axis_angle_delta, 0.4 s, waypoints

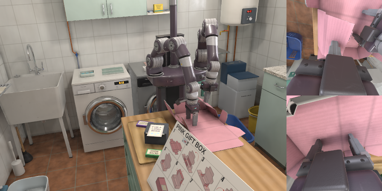R 451 -71 15, 0 0 -100, 100 1 0, 83. L 398 51 111, -1 -16 -99, 1 -99 16, 0. Base. Camera 1630 -613 746, -90 19 -39, 23 97 -6

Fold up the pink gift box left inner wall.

right position: -0.1 0.0 -1.1; rotation: 0.11 -0.98 -0.15 0.4; gripper: 8.4
left position: 0.2 -1.4 -1.1; rotation: -1.00 0.02 0.00 2.7; gripper: 0.0
base: 0.0 0.0 0.0
